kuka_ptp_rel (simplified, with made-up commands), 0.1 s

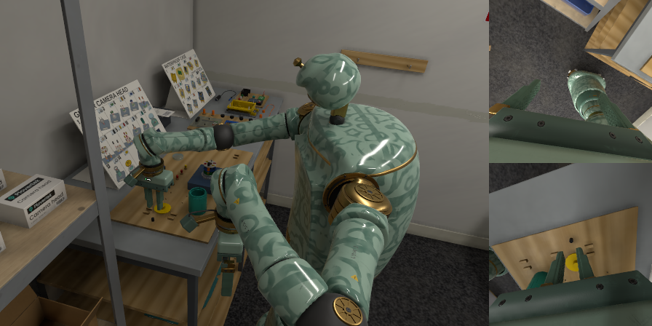R joints 80 9 -61 70 113 -136 30, 568 -58 927, -2 -1 -100, 96 -29 -1, 23. L joints 109 70 -85 138 143 -120 109, 341 271 1021, 0 0 -100, -1 -100 0, 110. Torso joints 285. Base. Camera 359 801 1586, -5 -87 -50, -100 2 8

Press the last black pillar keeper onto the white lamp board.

R: PTP_REL {A1 -0.91, A2 -0.43, A3 0.10, A4 -0.62, A5 -1.85, A6 1.23, A7 -1.24}
L: PTP_REL {A1 -0.02, A2 0.04, A3 0.01, A4 -0.01, A5 -0.01, A6 0.01, A7 -0.05}
